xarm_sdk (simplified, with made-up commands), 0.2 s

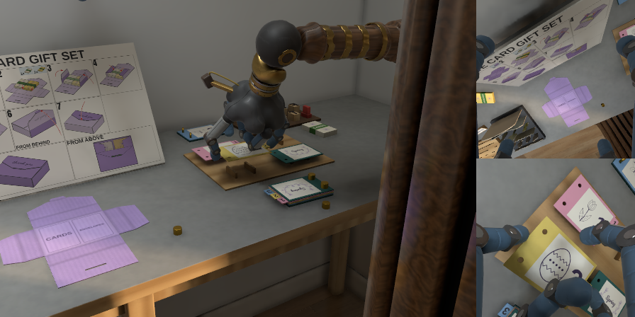R 593 -80 69, 47 0 -88, 1 -100 0, 120, tips 0 -60 179, 55 0 179, -1 80 179, 26 0 113. L 773 241 406, 4 -2 -100, 32 -95 3, 195, tips 0 110 179, 110 0 179, 0 -110 179, -110 0 179. Camera -255 396 470, 80 -44 -40, -48 -87 0
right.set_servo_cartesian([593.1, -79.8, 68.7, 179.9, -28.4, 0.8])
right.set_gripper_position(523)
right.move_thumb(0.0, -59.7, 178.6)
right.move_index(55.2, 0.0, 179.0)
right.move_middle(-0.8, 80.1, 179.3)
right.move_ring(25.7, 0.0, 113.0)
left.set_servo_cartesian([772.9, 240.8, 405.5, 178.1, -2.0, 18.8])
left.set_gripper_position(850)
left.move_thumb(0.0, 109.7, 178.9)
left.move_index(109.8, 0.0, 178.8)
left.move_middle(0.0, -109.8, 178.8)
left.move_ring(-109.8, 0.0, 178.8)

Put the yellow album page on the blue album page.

right.set_servo_cartesian([593.7, -79.8, 75.8, 179.8, -28.3, 0.8])
right.set_gripper_position(458)
right.move_thumb(0.0, -56.6, 178.1)
right.move_index(55.2, 0.0, 179.4)
right.move_middle(-0.9, 73.8, 179.4)
right.move_ring(25.7, 0.0, 112.9)
left.set_servo_cartesian([773.2, 240.6, 405.5, 178.1, -2.0, 18.8])
